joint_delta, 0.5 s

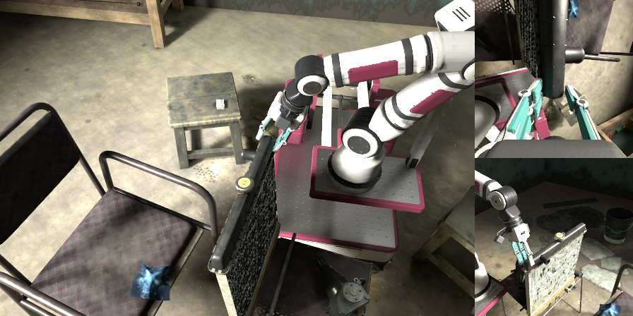R joints 112 -31 37 134 13 54 -72, 485 -267 891, -6 -33 -94, -16 -93 33, 41. Torso joints 143. Camera 1231 -218 1696, -63 -12 -77, -17 98 -1

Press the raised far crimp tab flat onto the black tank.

R501506503503499495502500
